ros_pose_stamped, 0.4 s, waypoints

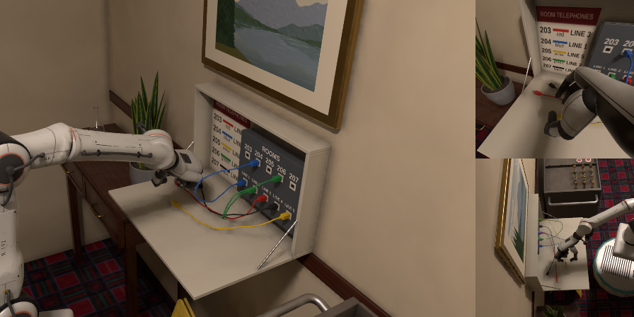R 488 448 87, -19 50 -84, 94 35 0, 23, tips 23 35 154, 24 98 156, 9 62 105, -14 57 94, -30 55 85. Base. Camera 298 -845 821, 27 86 -44, 96 -26 7
pose: {position: {x: 0.4885, y: 0.4484, z: 0.0875}, orientation: {x: -0.546, y: -0.790, z: -0.159, w: 0.231}}
gripper: {position: 0.0231}
thumb: {thumb_x: 0.0233, thumb_y: 0.0352, thumb_z: 0.1545}
index: {index_x: 0.0237, index_y: 0.0975, index_z: 0.1561}
middle: {middle_x: 0.0088, middle_y: 0.0617, middle_z: 0.1053}
ring: {ring_x: -0.0139, ring_y: 0.0567, ring_z: 0.0937}
little: {little_x: -0.0304, little_y: 0.0551, little_z: 0.0847}
base: {forward: 0.0000, left: 0.0000, turn_left: 0.000}

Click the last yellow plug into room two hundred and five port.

pose: {position: {x: 0.4885, y: 0.4329, z: 0.0456}, orientation: {x: -0.492, y: -0.823, z: -0.146, w: 0.244}}
gripper: {position: 0.0227}
thumb: {thumb_x: 0.0232, thumb_y: 0.0353, thumb_z: 0.1545}
index: {index_x: 0.0233, index_y: 0.0979, index_z: 0.1559}
middle: {middle_x: 0.0088, middle_y: 0.0617, middle_z: 0.1054}
ring: {ring_x: -0.0140, ring_y: 0.0569, ring_z: 0.0936}
little: {little_x: -0.0298, little_y: 0.0552, little_z: 0.0841}
base: {forward: -0.0001, left: 0.0000, turn_left: 0.000}
